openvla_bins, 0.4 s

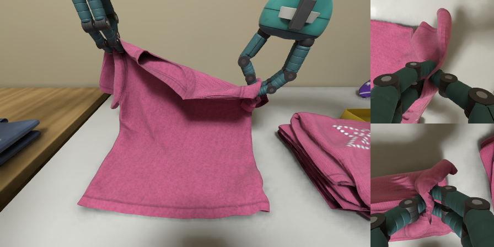R 144 -71 300, -14 76 64, 94 31 -17, 0, tips 0 -12 143, 12 0 145, -12 0 146. L -143 -159 309, 14 75 65, 0 -66 75, 0, tips 0 5 145, 12 -3 147, -12 -3 147. Base. Head 0 34. Camera 255, 0 -83 -56

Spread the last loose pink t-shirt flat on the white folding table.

128 128 128 128 128 128 0 128 128 128 128 128 128 128 128 128 128 128 128 128 128 128 0 128 128 128 128 128 128 128 128 128 156 130 128 128 128
